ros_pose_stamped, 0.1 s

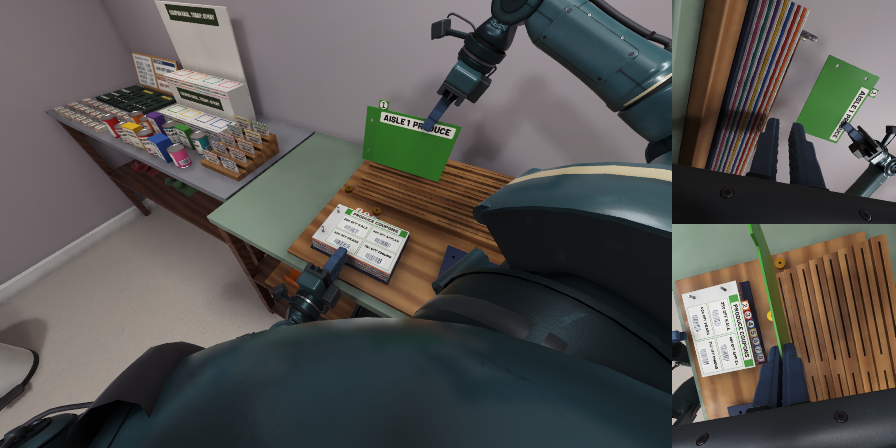R 373 -491 287, 30 15 -94, 41 -91 -1, 2. L 322 -224 74, 39 -92 2, 14 8 99, 12. Base. Head -35 49. Camera 93 -45 515, 54 -38 -75, -58 -81 0
right_pose: {position: {x: 0.3729, y: -0.4909, z: 0.2869}, orientation: {x: -0.963, y: -0.208, z: -0.166, w: 0.041}}
right_gripper: {position: 0.0015}
left_pose: {position: {x: 0.3218, y: -0.2245, z: 0.0742}, orientation: {x: 0.672, y: 0.192, z: 0.086, w: 0.710}}
left_gripper: {position: 0.0115}
base: {forward: 0.0000, left: 0.0000, turn_left: 0.000}
head: {pan: -0.619, tilt: 0.852}

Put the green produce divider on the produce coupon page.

right_pose: {position: {x: 0.3714, y: -0.4852, z: 0.3289}, orientation: {x: -0.964, y: -0.205, z: -0.161, w: 0.059}}
right_gripper: {position: 0.0000}
left_pose: {position: {x: 0.3186, y: -0.2151, z: 0.0851}, orientation: {x: 0.642, y: 0.177, z: 0.109, w: 0.738}}
base: {forward: 0.0000, left: 0.0001, turn_left: 0.000}
